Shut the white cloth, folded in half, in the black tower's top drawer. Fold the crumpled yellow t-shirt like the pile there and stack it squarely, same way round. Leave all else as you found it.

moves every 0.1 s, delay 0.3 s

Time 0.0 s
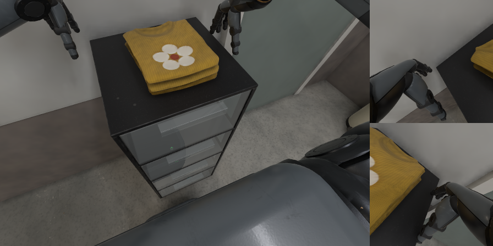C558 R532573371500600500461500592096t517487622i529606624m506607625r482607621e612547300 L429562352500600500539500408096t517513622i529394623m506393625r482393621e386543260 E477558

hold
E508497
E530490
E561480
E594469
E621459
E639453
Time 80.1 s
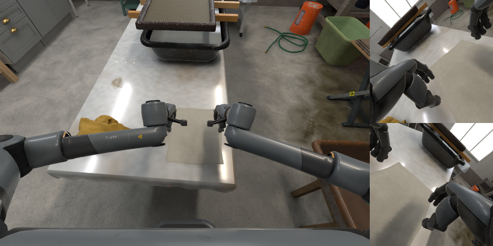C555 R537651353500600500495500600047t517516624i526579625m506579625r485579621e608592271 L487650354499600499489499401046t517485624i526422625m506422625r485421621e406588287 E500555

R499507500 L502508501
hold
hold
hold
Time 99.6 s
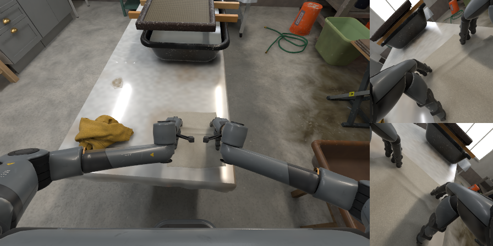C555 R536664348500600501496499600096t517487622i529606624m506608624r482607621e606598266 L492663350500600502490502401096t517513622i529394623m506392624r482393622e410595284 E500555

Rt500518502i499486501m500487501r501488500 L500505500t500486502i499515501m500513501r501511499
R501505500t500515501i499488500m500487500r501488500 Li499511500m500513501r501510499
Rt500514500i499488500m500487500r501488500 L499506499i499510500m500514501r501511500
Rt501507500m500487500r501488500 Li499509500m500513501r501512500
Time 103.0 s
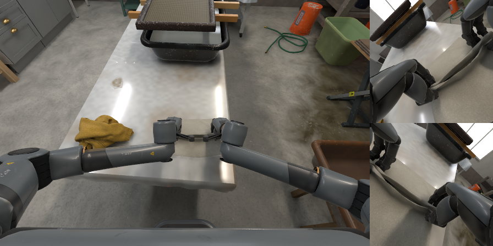C555 R536664348500600500496500600020t517533622i525565624m506573624r486565621e606598266 L492663350501600501490501401010t517470623i524447624m506440624r487447621e411595285 E500555

Ri499489496m500495499r500497500 Lt504476490r500502500
R501503500t503515493i499488496 Lt505476490i499516493m500505499r500503500
Rt503516493i499487496m500496499r500497500 L499504500t505475489i499517492m500506498r500503500
Lt505474489i499518493r500503500
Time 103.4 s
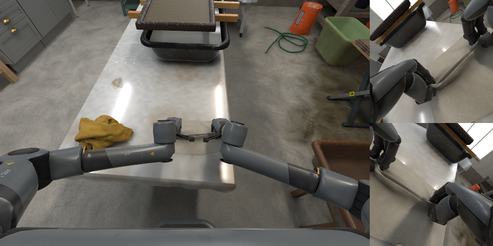C555 R536664348500600500496500600000t517546618i525559622m506564622r486564621e606598266 L492663350501600500490500401000t516463621i524450623m506446622r487448621e411595284 E500555

R501504500i499486495r500498500 Lm500507497
Rt503517492i499485495m500496499r500498500 Lt505473488i498519492
Lt506472488m500507497
Rt504518491 Li498519490m500508497
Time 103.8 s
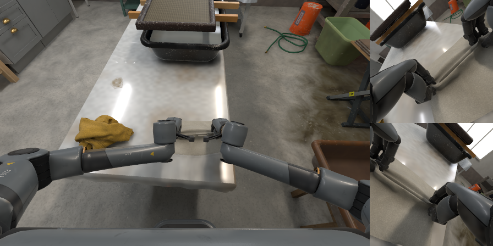C555 R536664348500600500496500600000t517546619i525559623m506562622r486560621e606598266 L492663350501600501490501401000t515463622i524451624m506447623r487451621e411595285 E500555

Ri499485494m500495499r500499500 Lt506471487i498519490
Rt504519491r500499500 Lm500508497
Ri499484494
Rr500499500
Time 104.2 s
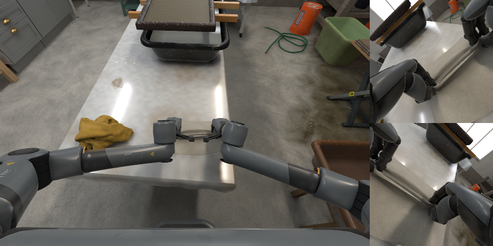C555 R536664348500600501495499600000t516546619i525558624m506562622r486559621e606598266 L492663350501600501490501400000t514463622i524451624m506448623r487452621e411595285 E500555

R501504500t504520490m500495498r500499500
R501503500i499483493 L498503500
R501501500r500499500 L498501500
R502498501m500494498 L498498501
R502495501 L499494501
R501490500r500499500 L499490500
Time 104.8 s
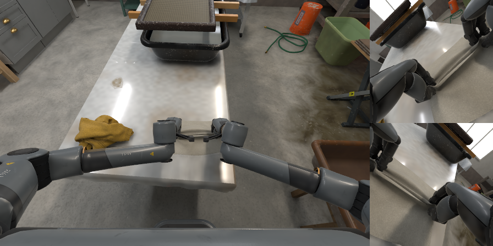C555 R536664348500600500496500600000t516546620i525558624m506561623r487557621e606598266 L492663349501600500490500400000t514462622i524450625m506448624r487452621e410595284 E500555

R501488499 L498488500
R502487500 L498487500
R502486501 L499487500
R501485501 L499486501499500501500
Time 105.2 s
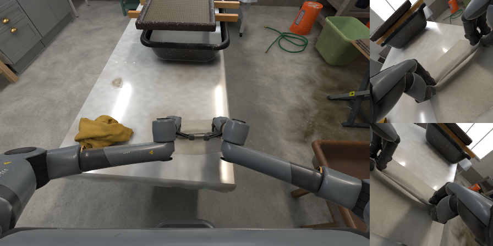C555 R536660347500600500496500600000t516546620i525558624m506561623r487556621e607597266 L492659349501600500490500400000t514462622i524450625m506448624r487452621e409594284 E500555

R501485500499500500500 L499485501
R501483501498500500500 L498484500499500501500
R502482501 L498483500498500500500e496490506
R502482500498500499500 L499482501498500500500
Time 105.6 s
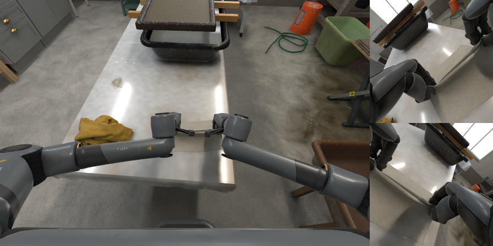C555 R536654347500600499495501600000t516546620i525558624m506561623r487556621e608595266 L492653350500600499490499400000t514462622i524450625m506448624r487452621e408592285 E500555

R501481500498501499500 L499482501498500501500
R501479501498501499500e504490508 L499480500498501501500
R501479501498500500500 L498479500498500501500
R501478501498500500500 L498479500498500501500
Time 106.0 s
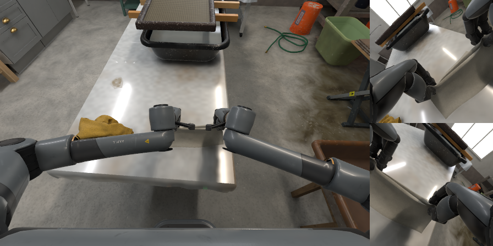C555 R536646348500600497496503600000t516546620i525558624m506561623r487556621e610592269 L492645350500600497490497401000t514462622i524450625m506448624r487452621e407588288 E500555

R502477500497500499500 L499477501498500501500
R502475501 L499476501497500501500
R502475501498500500500 L499476501
R501474500498500500500 L499475501498500500500e498487507
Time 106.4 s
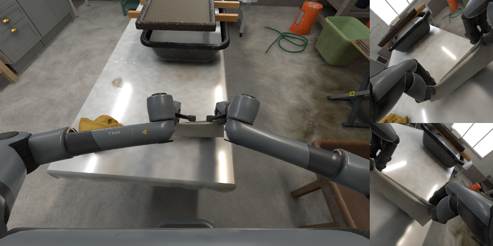C555 R536636348500600493496507600000t516546620i525558624m506561623r487556621e611588272 L491636350499600494490494401000t514462622i524450625m506448624r487452621e406585290 E500555

R501473500498500499500 L499474500498500500500
R501475501498500499500 L498476500498500501500
R501477501498501500500 L499479500498500501500
R501482501 L499483501
